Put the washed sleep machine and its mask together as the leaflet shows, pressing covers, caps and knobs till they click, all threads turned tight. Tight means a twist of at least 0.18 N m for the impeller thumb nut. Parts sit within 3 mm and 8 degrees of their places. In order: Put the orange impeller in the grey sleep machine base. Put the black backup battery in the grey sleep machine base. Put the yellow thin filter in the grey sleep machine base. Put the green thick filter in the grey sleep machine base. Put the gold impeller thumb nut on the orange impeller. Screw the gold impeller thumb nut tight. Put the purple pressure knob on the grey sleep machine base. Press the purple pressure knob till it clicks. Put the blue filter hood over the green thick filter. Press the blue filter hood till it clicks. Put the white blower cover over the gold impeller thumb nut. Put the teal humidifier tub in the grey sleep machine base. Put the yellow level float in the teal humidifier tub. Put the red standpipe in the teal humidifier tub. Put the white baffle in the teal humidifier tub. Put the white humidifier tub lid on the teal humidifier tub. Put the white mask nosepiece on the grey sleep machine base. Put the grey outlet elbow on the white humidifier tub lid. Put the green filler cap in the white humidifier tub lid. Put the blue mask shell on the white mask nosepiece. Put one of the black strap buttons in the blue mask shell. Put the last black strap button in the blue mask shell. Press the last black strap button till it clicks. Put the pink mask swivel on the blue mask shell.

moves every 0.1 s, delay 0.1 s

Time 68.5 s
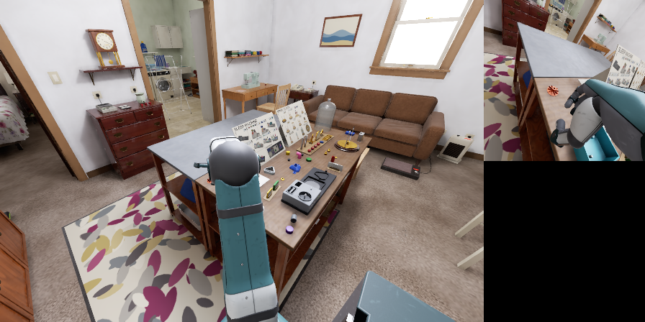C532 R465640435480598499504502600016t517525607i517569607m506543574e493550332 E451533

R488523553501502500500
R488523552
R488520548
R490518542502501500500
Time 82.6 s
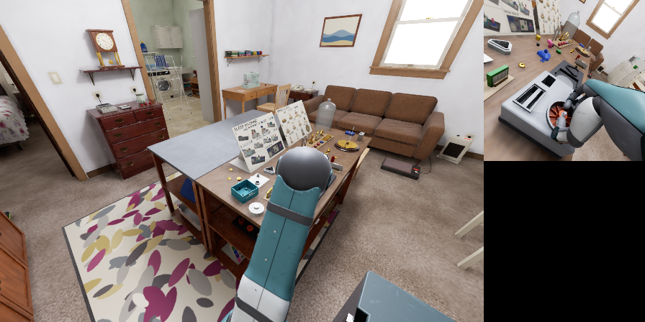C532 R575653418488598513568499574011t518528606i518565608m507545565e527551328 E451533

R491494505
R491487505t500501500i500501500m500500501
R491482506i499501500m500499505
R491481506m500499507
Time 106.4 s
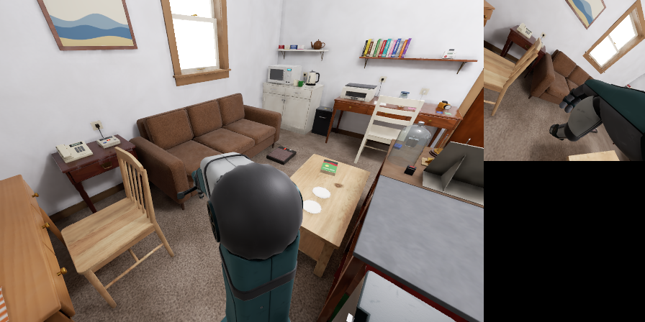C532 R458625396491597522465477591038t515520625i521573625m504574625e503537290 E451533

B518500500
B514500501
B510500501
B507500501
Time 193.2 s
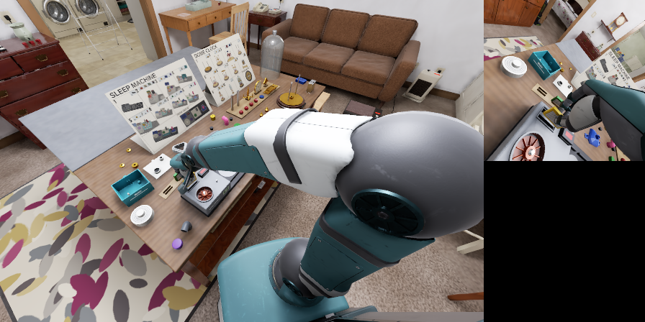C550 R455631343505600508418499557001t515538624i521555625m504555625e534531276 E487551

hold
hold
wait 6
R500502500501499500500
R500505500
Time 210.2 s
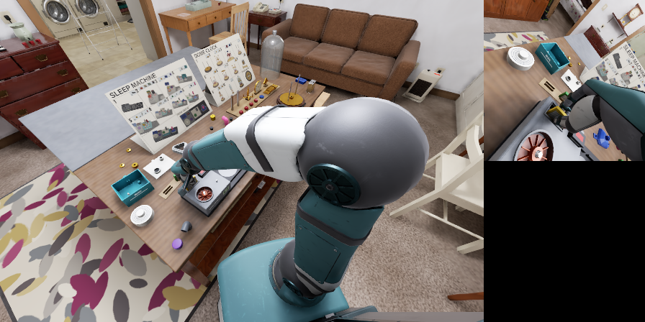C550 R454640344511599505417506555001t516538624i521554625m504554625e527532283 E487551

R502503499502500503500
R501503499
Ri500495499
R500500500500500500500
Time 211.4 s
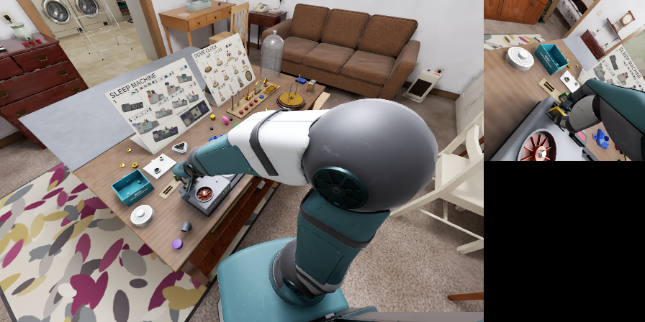C550 R455641344507599508417502555002t516538624i522554626m504554625e528532282 E487551

hold
R501502501
hold
hold
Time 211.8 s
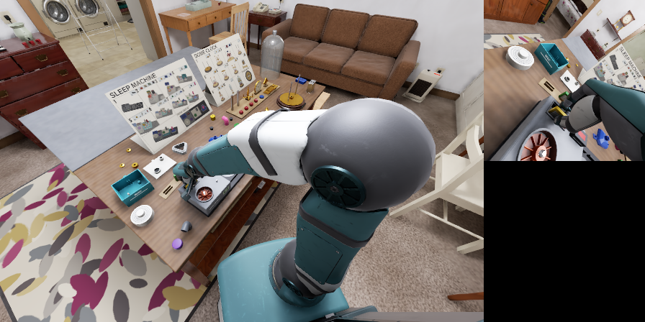C550 R455642344507599508417502555002t516538624i522554626m504554625e528532282 E487551

hold
hold
hold
R501500501
hold
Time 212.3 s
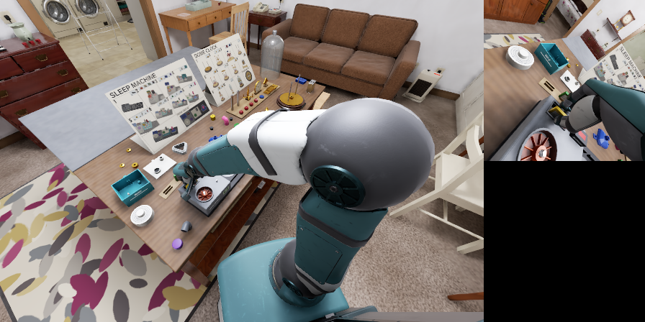C550 R455642344507599508417502555002t516538624i522554626m504554625e528532282 E487551

hold
hold
Rt501505499i499497499m500498500
Rt501500500i500499500m500499500
Rt500498500i500502500m500502500
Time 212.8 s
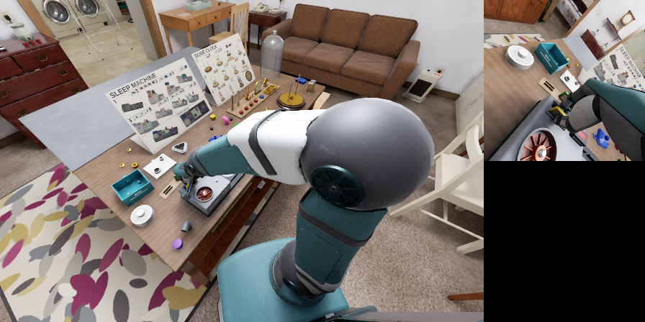C550 R455642344507599508417502555002t516537624i522554626m504554625e528532282 E487551

Rt500496500i500504500m500504500
Rt500495499i500508499m500507499
Rt499496500m500506500
Rt499498500i500504500
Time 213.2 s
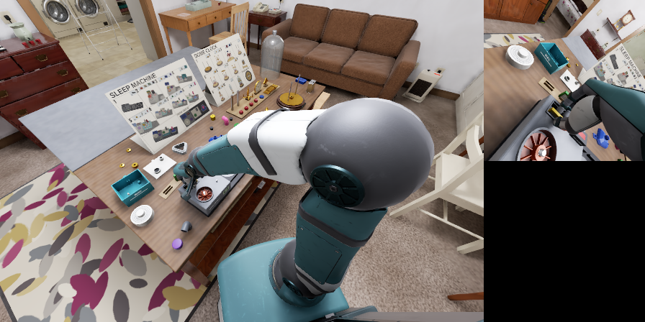C550 R455642344507599508417502555010t516533624i522558626m504558625e528532282 E487551

hold
hold
R500499500i500499500
R500495500
R500490500
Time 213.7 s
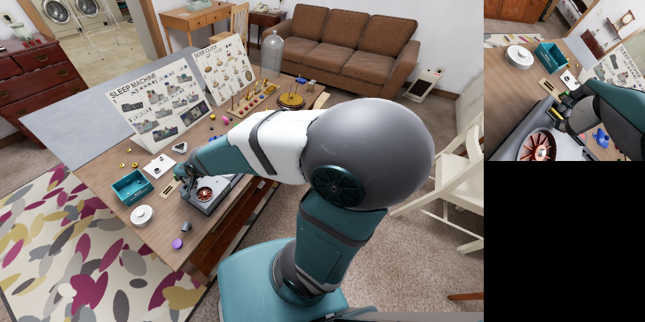C550 R455642344508599508417502555016t515531624i522562626m504562625e528532282 E487551

R501485500
R501482500
R500482500
R500485500
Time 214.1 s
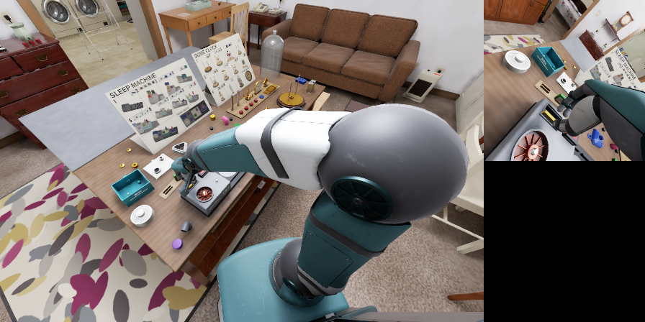C550 R455635344507599508417502555015t515531624i522562625m504562625e531532279 E487551

R500490500
hold
hold
hold
R495502506501500500500t500497500i500504500m500503500
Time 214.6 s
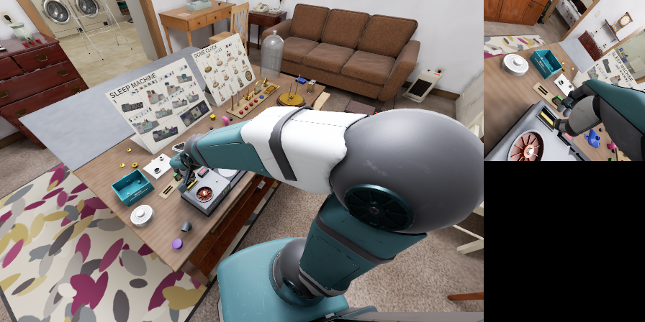C550 R455632344507599508417502555015t515531624i522562625m504562625e533531277 E487551

R489506514502499500500
R480511525503498499500
R473514534503497499500
R470516539504496498500
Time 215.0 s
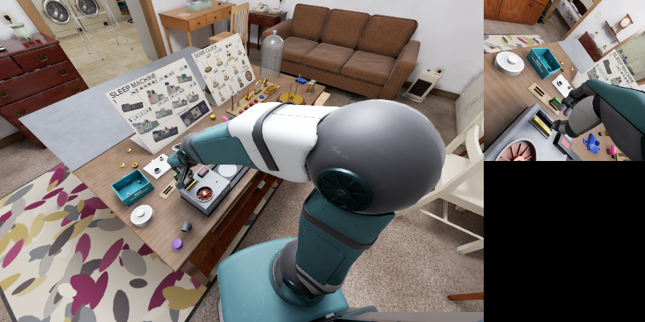C550 R450634350508599510416501554021t515529624i522565625m504565625e527532283 E487551

R471515538504496499500
R478511530504497500500
R486507520503498500500
R494503510
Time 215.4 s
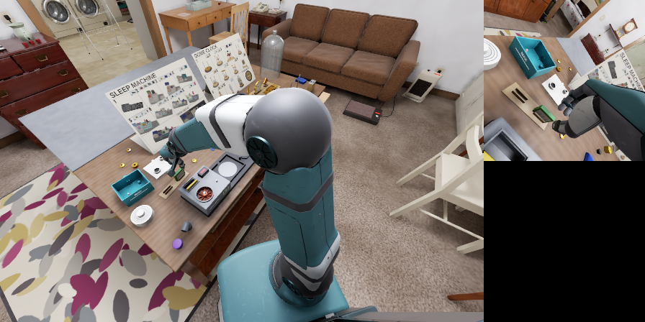C550 R439640365510598515413501550022t515528624i522566625m504565625e514537296 E487551

hold
R500500500
hold
hold
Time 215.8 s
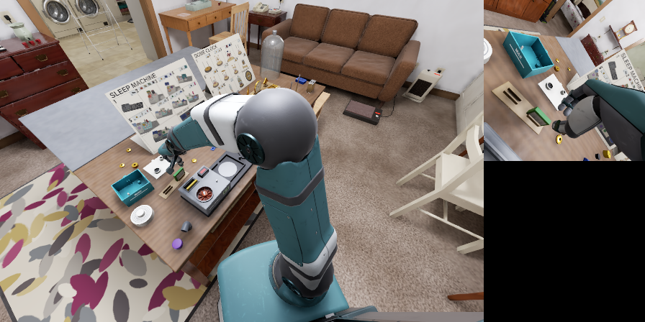C550 R437641368509598517413500549022t515528624i522566625m504565625e512539298 E487551

hold
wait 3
R500504498
R499509495
R498515493499499500500
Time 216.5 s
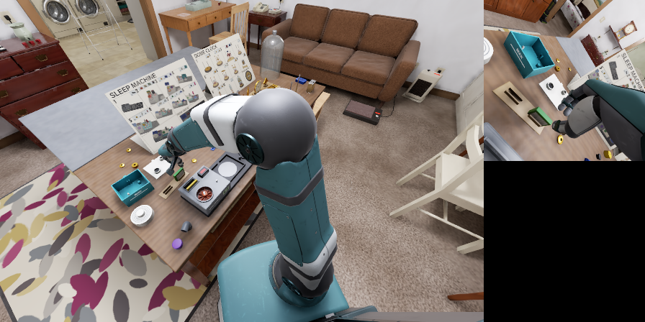C550 R437642367509598517413500549022t515528624i522566625m504565625e511539298 E487551

R497518493
R498519495
R499517497
R499512498
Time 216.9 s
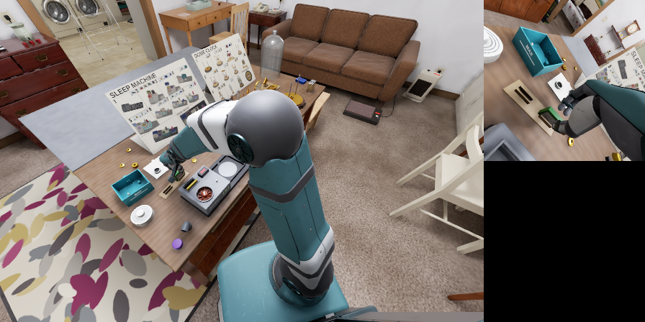C550 R436650365509598516412500548022t515528624i522566625m504565625e509540300 E487551

R500507499
hold
R500500500
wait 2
Rt500506500i499495500m500495500
hold
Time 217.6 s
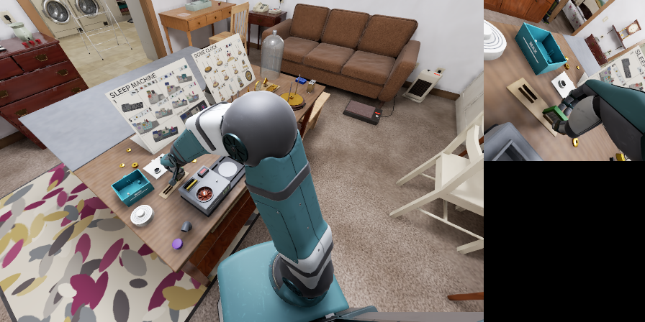C550 R436653365509598516412500548022t515528624i522566625m504565625e507541301 E487551

Ri500494500m500495500
Rt500504500i500494500m500495500
Rt500504500i500494500m500495500
Rt500504500i500494500m500495500
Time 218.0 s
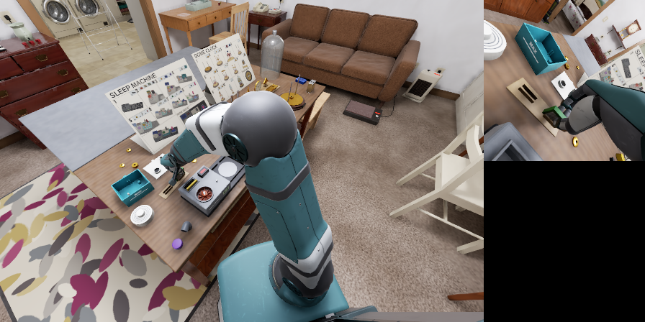C550 R436652365509598516412500548010t515534624i521559626m504559625e507541301 E487551

Rt500502499i500498499m500499499
Rt501506498i500496498m500499499
Rt501510496i499494497m500498498
Rt501511496m500497498
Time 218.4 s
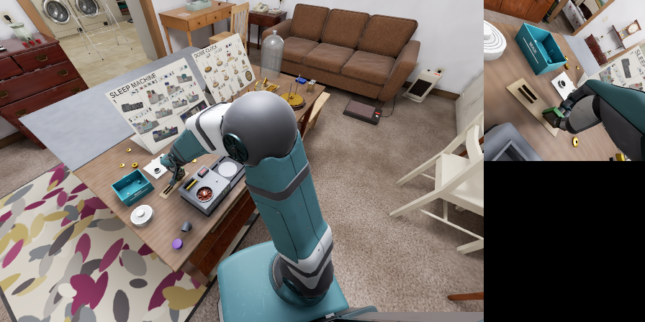C550 R436652365509598516412500548007t515535625i521557626m504557625e507541301 E487551

Rt501511497i499493498m500496499
Rt501510497m500496499
hold
Ri500492497
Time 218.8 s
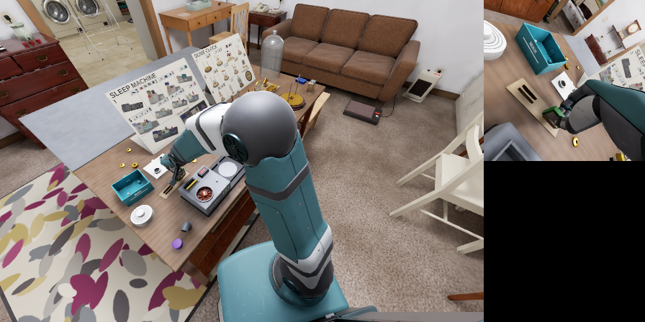C550 R436653365509598516412500548006t515536624i520557626m504557626e507541301 E487551

hold
hold
R500498500
R500494500
